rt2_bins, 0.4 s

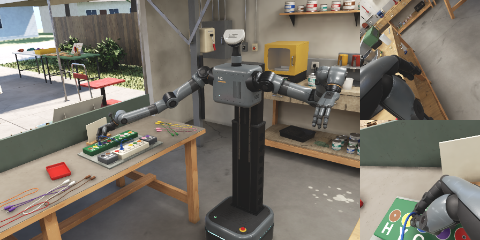R 691 -666 81, 72 20 -66, 12 -98 -17, 0, tips 18 36 124, 24 48 124, 6 44 63, -14 42 56. L 331 637 359, 0 0 -100, -100 0 0, 96, tips 17 13 122, 29 -106 123, 6 -107 125, -18 -107 121. Base. Camera 1761 1093 879, -69 -65 -33, -67 74 -6

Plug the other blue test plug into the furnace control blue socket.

0 130 128 132 128 127 128 255 128 128 128 128 128 128 128 128 128 128 128 128 128 128 128 128 128 128 0 128 128 128 128 128 128 128 128 128 128 128 128 128 128 128
